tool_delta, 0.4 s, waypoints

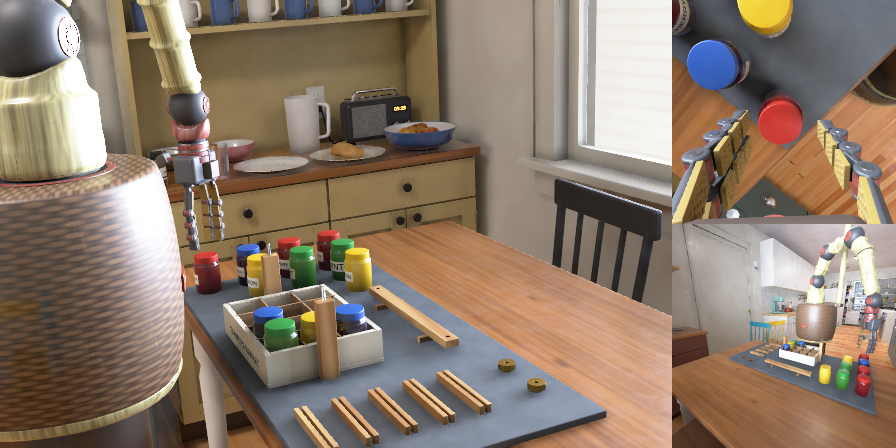R -315 470 1688, 0 100 0, -39 0 -92, 66. Camera 608, -2 26 96, 100 7 0

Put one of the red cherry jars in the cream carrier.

R495495534
